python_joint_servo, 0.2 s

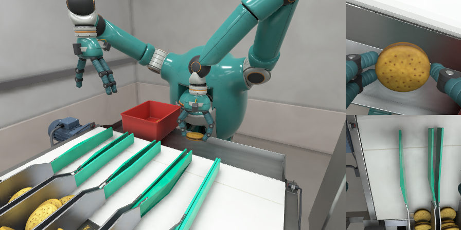R joints 142 69 -96 90 -60 97 139, 503 -203 215, 0 0 -100, 0 100 0, 126, tips 0 -75 146, 12 74 147, -12 74 147. L joints 166 47 -131 135 -65 42 14, 347 90 39, 11 3 -99, 24 -97 0, 58, tips 0 39 145, 12 -36 146, -12 -38 147. Torso joints 416. Camera 933 319 386, -80 -44 -40, -48 88 0
right.servo_j([2.485, 1.209, -1.673, 1.563, -1.040, 1.689, 2.419])
right.gripper.move(0.126)
right.move_thumb(0.000, -0.075, 0.146)
right.move_index(0.012, 0.074, 0.147)
right.move_middle(-0.012, 0.074, 0.147)
left.servo_j([2.892, 0.819, -2.294, 2.350, -1.142, 0.726, 0.237])
left.gripper.move(0.058)
left.move_thumb(0.000, 0.039, 0.145)
left.move_index(0.012, -0.036, 0.146)
left.move_middle(-0.012, -0.038, 0.147)
torso.move(0.416)

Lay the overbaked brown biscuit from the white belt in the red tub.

right.servo_j([2.488, 1.211, -1.672, 1.563, -1.040, 1.692, 2.419])
left.servo_j([2.860, 0.928, -2.148, 2.265, -0.968, 0.933, 0.238])
left.gripper.move(0.043)
left.move_thumb(0.000, 0.029, 0.144)
left.move_index(0.012, -0.029, 0.146)
left.move_middle(-0.012, -0.030, 0.146)
torso.move(0.415)
